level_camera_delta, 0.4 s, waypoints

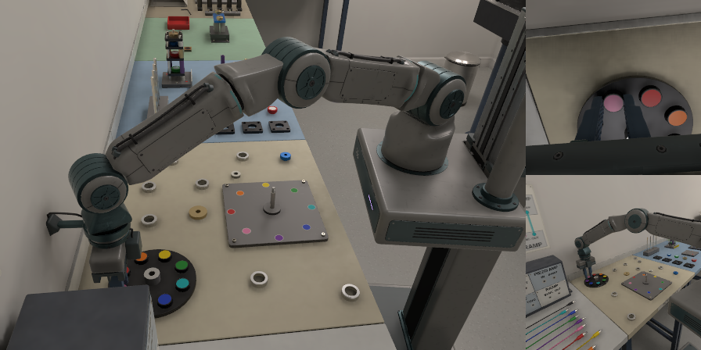R -219 612 507, 0 100 -1, -14 1 99, 23. Base. Camera 1490, 3 58 81, 100 -5 0

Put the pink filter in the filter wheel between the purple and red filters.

R500504500500500500515 B500500500
